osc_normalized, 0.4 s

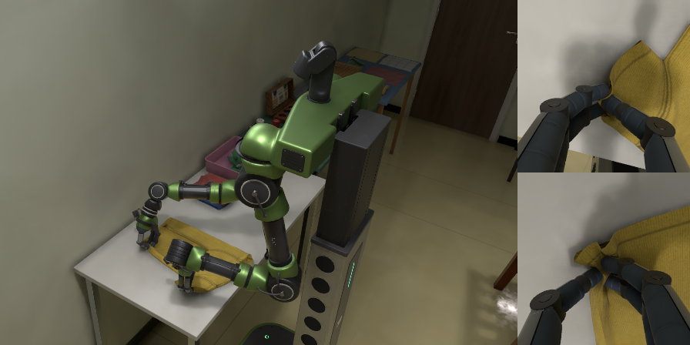R 591 131 20, -1 -1 -100, -13 -99 1, 0, tips 0 -9 145, 12 5 146, -12 7 146. L 321 235 36, 0 2 -100, 25 -97 -2, 0, tips 0 6 145, 12 -3 147, -12 -4 147. Base. Camera -406 1178 1328, 38 -74 -55, -86 -50 8

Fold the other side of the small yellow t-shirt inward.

[-0.003, -0.017, 0.055, 0.116, 0.000, 0.000, 1.00, 0.000, 0.000, 0.000, 0.000, 0.000, 0.000, 0.000, 0.000, 0.000, 0.003, -0.123, 0.221, 0.060, -0.013, 0.166, 1.00, 0.000, 0.000, 0.000, 0.000, 0.000, 0.000, 0.000, 0.000, 0.000, 0.000, 0.000, 0.000]
